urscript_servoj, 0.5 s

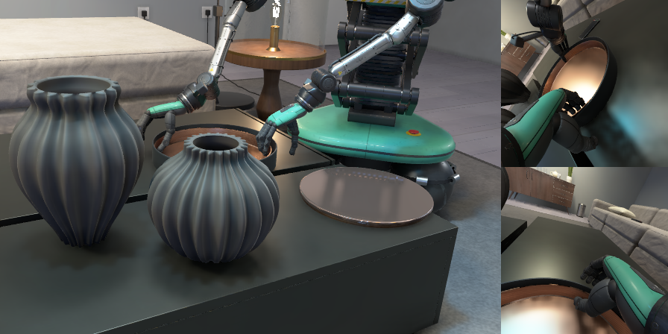R joints 45 40 -46 45 -28 -37 147, 580 -548 299, 44 -11 -89, 28 -93 25, 36, tips 15 22 124, 21 72 125, 4 72 125, -12 73 122, -28 75 109. L joints 64 -19 -93 30 48 -19 -11, 465 -227 290, 8 3 -100, -32 95 0, 60, tips 15 -9 125, 21 -84 125, 4 -84 126, -12 -85 122, -28 -87 109. Torso joints 24. Camera 1879 27 810, -90 -21 -37, -25 97 5
servoj([0.7779, 0.6964, -0.8066, 0.7939, -0.4951, -0.6474, 2.5680]) # right
rq_move(160) # right
set_thumb([0.015, 0.022, 0.124]) # right
set_index([0.021, 0.072, 0.125]) # right
set_middle([0.004, 0.072, 0.125]) # right
set_ring([-0.012, 0.073, 0.122]) # right
set_little([-0.028, 0.075, 0.109]) # right
servoj([1.1155, -0.3325, -1.6180, 0.5155, 0.8303, -0.3345, -0.1914]) # left
rq_move(96) # left
set_thumb([0.015, -0.009, 0.125]) # left
set_index([0.021, -0.084, 0.125]) # left
set_middle([0.004, -0.084, 0.126]) # left
set_ring([-0.012, -0.085, 0.122]) # left
set_little([-0.028, -0.087, 0.109]) # left
set_torso([0.024])

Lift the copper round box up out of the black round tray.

servoj([0.8132, 0.6778, -0.8037, 0.7112, -0.5151, -0.5932, 2.5765]) # right
rq_move(181) # right
set_little([-0.027, 0.075, 0.109]) # right
servoj([1.1114, -0.2355, -1.6132, 0.6635, 0.7170, -0.3691, -0.0805]) # left
rq_move(97) # left
